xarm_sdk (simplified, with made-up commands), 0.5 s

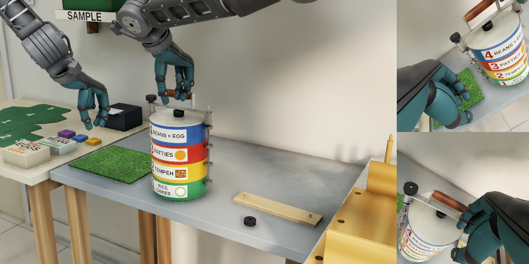R -14 -36 1042, 0 0 -100, 99 -14 0, 33, tips 15 23 124, 24 71 126, 7 71 125, -10 41 66. L -100 140 972, 0 0 -100, -100 0 0, 16, tips 15 -31 124, 24 -62 125, 6 -62 125, -10 -40 66. Base. Camera -814 -603 1294, 80 50 -33, 53 -85 0
right.set_servo_cartesian([-13.7, -35.7, 1042.4, -179.8, 0.0, 82.2])
right.set_gripper_position(294)
right.move_thumb(15.1, 22.7, 124.3)
right.move_index(24.1, 70.8, 125.5)
right.move_middle(6.7, 71.0, 125.2)
right.move_ring(-9.8, 40.5, 65.8)
left.set_servo_cartesian([-99.7, 139.7, 971.7, 180.0, -0.1, -90.2])
left.set_gripper_position(141)
left.move_thumb(14.8, -31.3, 124.5)
left.move_index(24.2, -62.4, 125.4)
left.move_middle(6.2, -61.9, 125.2)
left.move_ring(-9.9, -39.9, 65.9)
base.move(0.0, 0.0, 0.0)

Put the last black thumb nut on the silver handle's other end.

right.set_servo_cartesian([-32.9, -151.3, 967.0, -180.2, 0.1, 90.8])
right.set_gripper_position(293)
right.move_thumb(15.0, 22.8, 124.3)
right.move_middle(6.7, 71.1, 125.2)
right.move_ring(-9.8, 40.6, 65.2)
left.set_servo_cartesian([-99.5, 139.9, 971.7, 180.0, 0.0, -90.2])
left.set_gripper_position(139)
left.move_thumb(14.6, -30.9, 124.6)
left.move_index(24.5, -62.1, 124.7)
left.move_middle(6.2, -62.0, 125.1)
left.move_ring(-9.9, -39.9, 66.0)
